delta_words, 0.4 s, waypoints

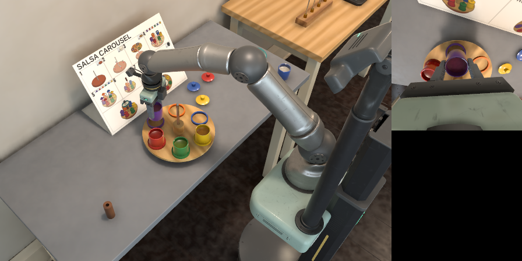R -142 1084 973, 0 100 0, 39 0 92, 52. Base. Camera 1203, 0 78 63, 100 0 0

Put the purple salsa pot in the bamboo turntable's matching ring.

R left 4 down 1 near 2 tipaway 0 close 11 B500500500
